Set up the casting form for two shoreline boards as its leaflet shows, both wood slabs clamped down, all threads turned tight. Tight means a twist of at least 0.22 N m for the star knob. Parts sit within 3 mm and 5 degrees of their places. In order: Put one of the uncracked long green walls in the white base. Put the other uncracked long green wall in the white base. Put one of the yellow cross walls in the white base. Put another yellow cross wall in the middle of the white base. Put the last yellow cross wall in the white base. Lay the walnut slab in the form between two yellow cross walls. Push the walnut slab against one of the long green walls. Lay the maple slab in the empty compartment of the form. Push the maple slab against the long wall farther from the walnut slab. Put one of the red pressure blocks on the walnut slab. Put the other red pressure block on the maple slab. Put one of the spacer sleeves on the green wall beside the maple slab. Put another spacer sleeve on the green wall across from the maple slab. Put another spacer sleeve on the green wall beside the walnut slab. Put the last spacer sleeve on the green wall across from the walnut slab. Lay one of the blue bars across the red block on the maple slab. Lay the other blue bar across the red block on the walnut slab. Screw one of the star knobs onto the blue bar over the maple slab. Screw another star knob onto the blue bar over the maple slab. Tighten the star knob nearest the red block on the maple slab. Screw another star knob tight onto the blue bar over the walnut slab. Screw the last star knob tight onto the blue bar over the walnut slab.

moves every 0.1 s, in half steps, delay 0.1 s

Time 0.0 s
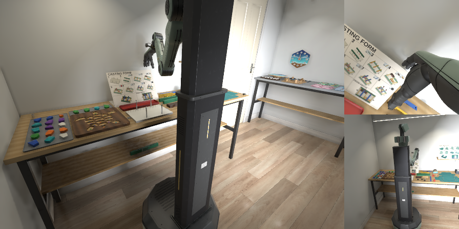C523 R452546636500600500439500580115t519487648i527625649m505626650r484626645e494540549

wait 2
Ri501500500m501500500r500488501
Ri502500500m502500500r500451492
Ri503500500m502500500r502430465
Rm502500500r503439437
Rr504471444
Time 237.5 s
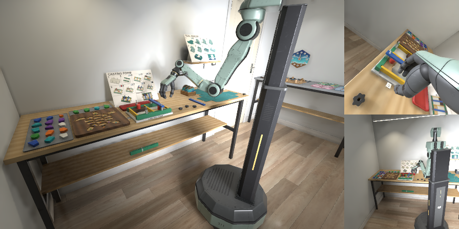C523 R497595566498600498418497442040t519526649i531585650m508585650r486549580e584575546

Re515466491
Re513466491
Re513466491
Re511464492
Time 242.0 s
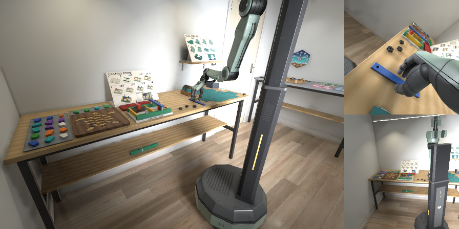C523 R563616612498600499418498443031t519530649i531580650m508580650r486549580e609547553

R500510500t500504500i500494500m500494500
Rt500504500i500494499m500494499
Rt500505500i500493499m500494499
Rt500504499i500497499m500497499
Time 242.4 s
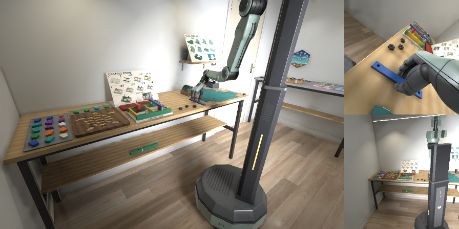C523 R563619612498600499418498443022t520533649i531574650m508574650r486549580e609547553

Rt501514496i499494498m499494497r500500497
Rt502523492i498490496m499490495r500500496
Rt502526492i498489496m499489495
R498492498t502526492i498488496m500488495r500500497
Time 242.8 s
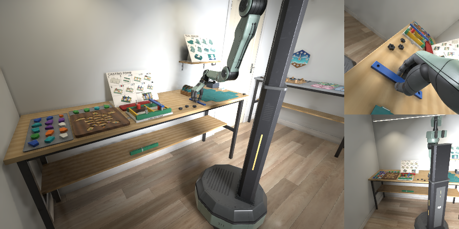C523 R563619612499600499418498443019t520534648i531572650m508572650r486549577e609547553

R498480498r500500497
R493468495r500500497
R486460489r500501497
R462456473r500501497
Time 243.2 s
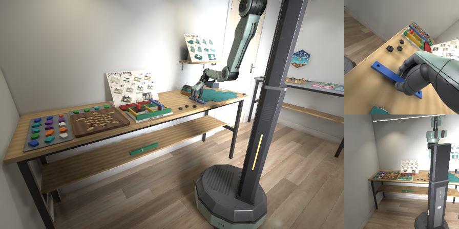C523 R562614611498600499418498443018t520535648i531572650m509572650r486549573e609548551

R437458457
R422468446r500501497
R417478443
R417482443
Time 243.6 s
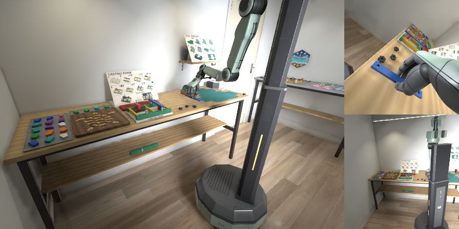C523 R548606601499600499418499443018t520535648i531572650m509572650r486550570e606549545

R417484443r500501498
R418484445
R417482443
R417482443
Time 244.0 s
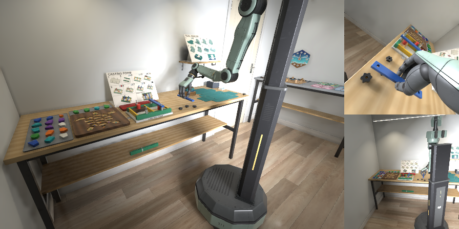C523 R532603590499600499418499443018t520535648i531572650m509572650r486551568e604549542

R417482443
R416482443
R416484445
R416484445
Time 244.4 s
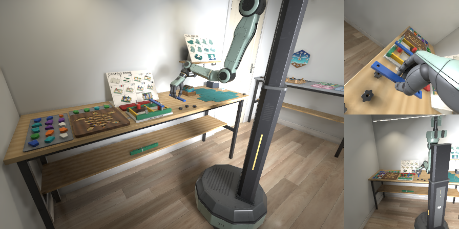C523 R513599577499600499418499443018t520535648i531572650m509572650r486551567e599549541

R416482443
R416482443
R418482445
R416482445
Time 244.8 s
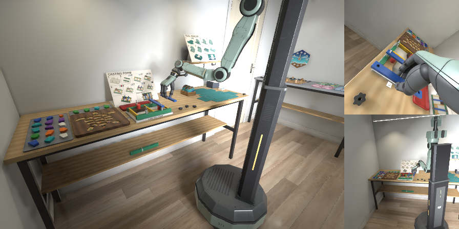C523 R495596564499600499418499443018t520535648i531572650m509572650r486551567e590547541

R416482445
R418482445
R416482443
R416482443
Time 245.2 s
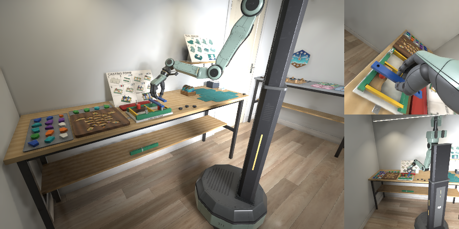C523 R474591550499600499418499443018t520535648i531572650m509572650r486551567e574541541

R416484445
R418490445
R423498450
R446510464
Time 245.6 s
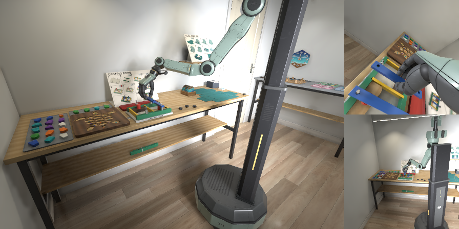C523 R458589539499600499418499443018t520535648i531572650m509572650r486551567e563536539

R472520481
R489516494
R496506499
hold
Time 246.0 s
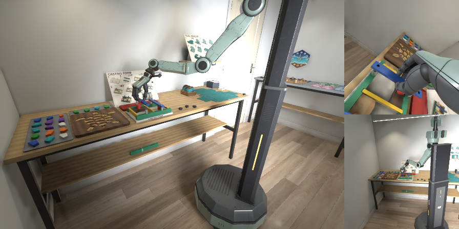C523 R450592533499600499418498443018t520535648i531572650m509572650r486551567e556531538

hold
hold
R496504499
R495508497502500498500
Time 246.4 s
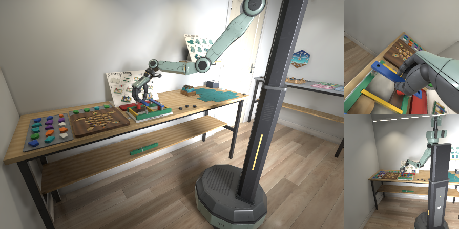C523 R449593533498600499418498443018t520535648i531572650m509572650r486551567e557531538

R495510497
R498512500
R500510502
R502508502
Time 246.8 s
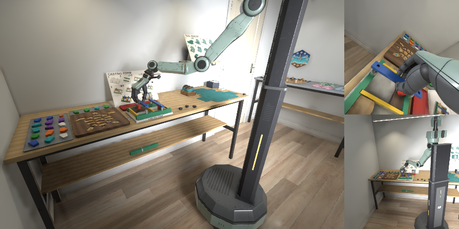C523 R448595533499600500418499443018t520535648i531572650m509572650r486551567e555530537

hold
R500500500
hold
Rt503525492m498488495
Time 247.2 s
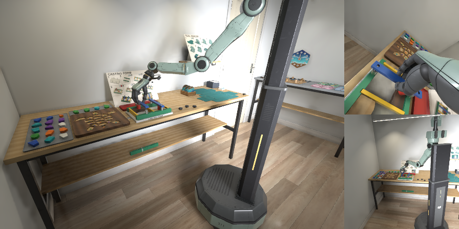C523 R449596533499600500418499443018t520535648i531572650m509572650r486551567e555530538

R500502500
R500518500
R500530500
R500524500
R500512502
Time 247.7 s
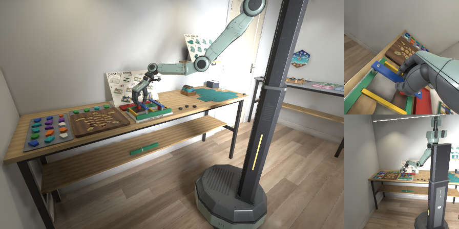C523 R449600533499600499418499443018t520535648i531572650m508572650r486551567e554529538

hold
hold
R500502500
hold
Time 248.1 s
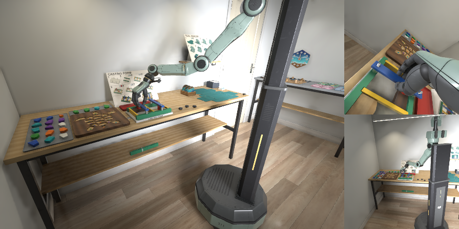C523 R449601533499600500418499443018t520535648i531572650m508572650r486551567e554529538

Rt502519494i498491497m500491496
Rt501507499i499497499m500497499
R500500500t500499500i500501500m500501500
hold
R500500500i500501500m500501500
Rt500500499i500501500m500501500
Rt500498500i500503500m500503500
Rt500494500i500509500m500509500r500499503
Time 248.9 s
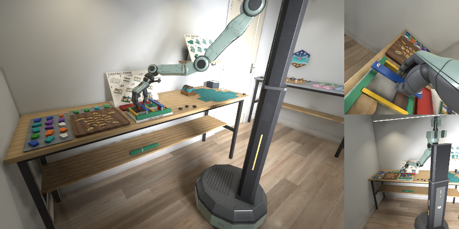C523 R449601533499600500418499443023t520533648i531574650m508575650r486551567e554529538

R500494500t500490500i500511500m500511499r500499506
R505478503t500491500i500511500m500511500r500499507
R513460506500498500500t500495500i500506500r500499507
R540454517500490500500t499500500m500503500r500499506
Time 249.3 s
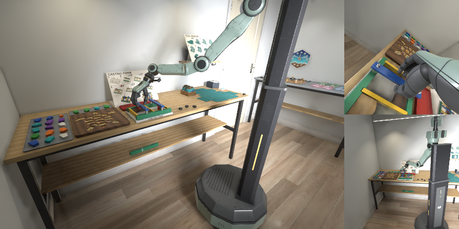C523 R449598533499600500418499443044t520523648i531587650m508587650r486550574e556531538

R569458529500482500500t500501500r500498505
R588478536500476500500r500499503
R597500540498474498500
R600512542498474498500
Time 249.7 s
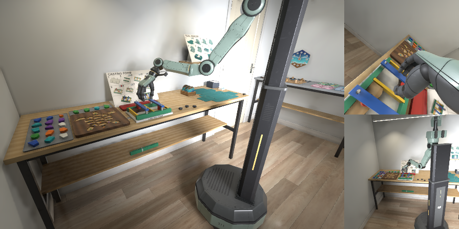C523 R462591539498600500425499434045t520524648i531588650m508588650r486548579e566537539

R597516540500474498500
R599516540500474498500
R599516540500474498500
R599516540500474498500
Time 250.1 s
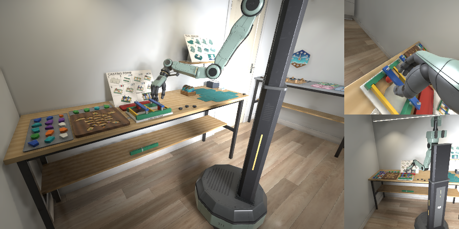C523 R487594549498600499442498419045t520524648i531588650m508588650r486548580e582544542

R599516540500474498500
R600518542499474496500
R596522540499474496500
R587538536500476498500
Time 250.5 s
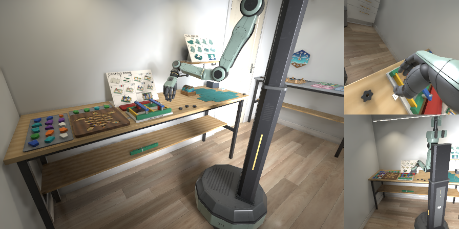C523 R507597557498600498456498410045t520524648i531588650m508588650r486548580e589546542

R575554530500480498500
R549554519500488498500
R522544508500494498500
R507528503
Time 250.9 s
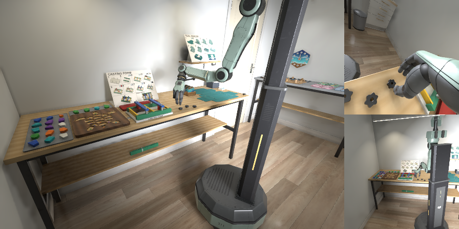C523 R523608563498600497470497405045t520524648i531588650m508588650r486548580e595548542

R500512502
hold
hold
hold
